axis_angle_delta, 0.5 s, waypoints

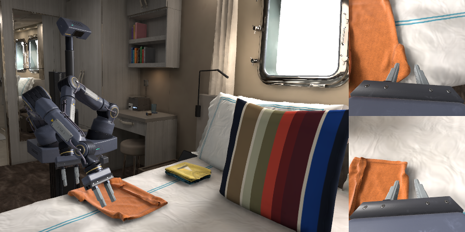R 711 -174 60, 55 14 -82, 25 -97 0, 40. L 449 -207 60, 49 -10 -87, -20 -98 0, 40. Base. Camera 1556 -658 548, -71 69 -15, 70 72 3

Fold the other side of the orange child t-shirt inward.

right position: 1.3 0.5 -4.5
left position: 0.0 -0.1 -4.5; rotation: -0.67 0.08 -0.74 0.1
base: 0.0 0.0 0.0
